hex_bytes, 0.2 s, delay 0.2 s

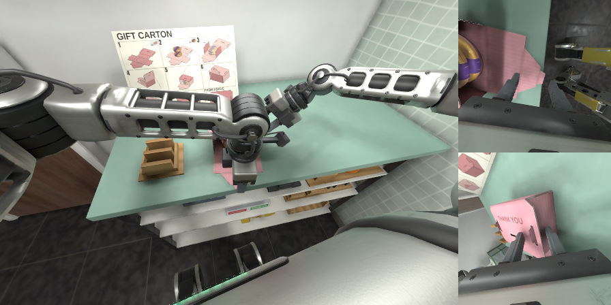R 91 328 379, -68 73 -2, 73 68 3, 43. L 29 361 215, 0 100 7, 3 7 -100, 60. Base. Head -19 50. Camera 1196, 0 77 64, 100 0 0

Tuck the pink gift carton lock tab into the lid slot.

8008008008008008009C88047E488D800800800754800800800800800
